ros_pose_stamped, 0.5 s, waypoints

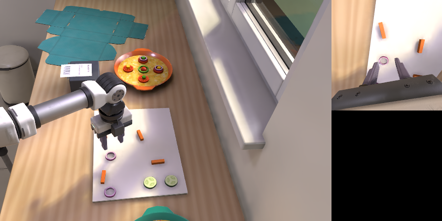R 700 -106 67, -1 -1 -100, 81 59 -1, 45. Base. Camera 802 -685 815, 6 70 -71, 100 1 10
pose: {position: {x: 0.6998, y: -0.1058, z: 0.0668}, orientation: {x: -0.454, y: -0.891, z: 0.004, w: 0.002}}
gripper: {position: 0.0445}
base: {forward: 0.0000, left: 0.0000, turn_left: 0.000}

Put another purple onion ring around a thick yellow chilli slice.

pose: {position: {x: 0.6952, y: -0.1213, z: 0.0501}, orientation: {x: -0.455, y: -0.891, z: 0.005, w: 0.003}}
base: {forward: 0.0001, left: 0.0000, turn_left: 0.000}
